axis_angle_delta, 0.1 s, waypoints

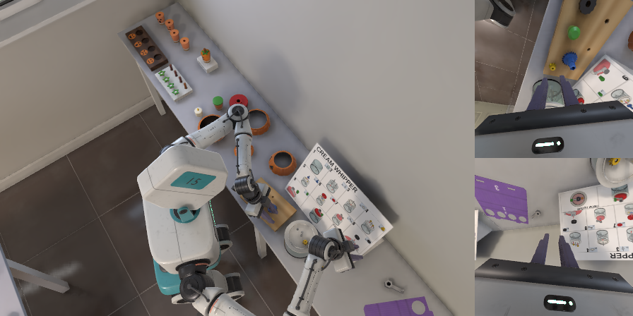R 592 -250 1091, 57 0 -82, 1 100 0, 26. L 371 9 908, 34 -25 -91, 59 81 0, 32. Base. Camera 227 -503 2479, 4 46 -89, 97 -24 -8

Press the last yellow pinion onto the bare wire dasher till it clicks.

right position: 0.0 0.0 0.0; rotation: -0.23 -0.40 -0.89 0.6
left position: 0.0 0.0 0.0; rotation: 0.64 0.76 0.08 0.1
base: 0.0 0.0 0.0
